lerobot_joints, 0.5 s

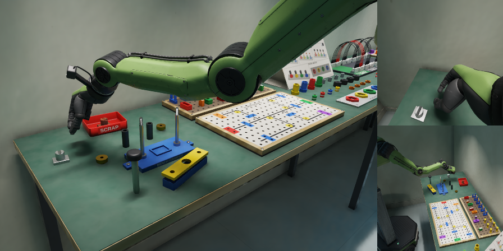R joints 36 10 54 -47 50, 711 -268 834, 29 30 -91, 72 -69 0, 7, tips 16 31 122, 17 62 123, 6 43 73, -10 40 65. Torso joints 747. Base. Camera 208 303 1174, 28 -86 -42, -95 -32 2
{"j1.pos": 35.7, "j2.pos": 10.2, "j3.pos": 53.6, "j4.pos": -47.0, "j5.pos": 49.5, "grip.pos": 7, "thumb_x.pos": 15.7, "thumb_y.pos": 31.0, "thumb_z.pos": 122.4, "index_x.pos": 16.6, "index_y.pos": 62.4, "index_z.pos": 123.5, "middle_x.pos": 6.1, "middle_y.pos": 43.3, "middle_z.pos": 72.9, "ring_x.pos": -9.8, "ring_y.pos": 40.3, "ring_z.pos": 65.1, "t1.pos": 746.8, "forward.pos": 0.0, "left.pos": 0.0, "turn_left.pos": 0.0}

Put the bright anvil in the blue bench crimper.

{"j1.pos": 32.0, "j2.pos": 7.0, "j3.pos": 53.4, "j4.pos": -38.7, "j5.pos": 53.5, "grip.pos": 22, "thumb_x.pos": 15.0, "thumb_y.pos": 21.4, "thumb_z.pos": 124.0, "index_x.pos": 15.2, "index_y.pos": 72.5, "index_z.pos": 125.3, "middle_x.pos": 6.1, "middle_y.pos": 43.4, "middle_z.pos": 74.3, "ring_x.pos": -9.8, "ring_y.pos": 40.6, "ring_z.pos": 66.4, "t1.pos": 746.8, "forward.pos": 0.0, "left.pos": 0.0, "turn_left.pos": 0.0}
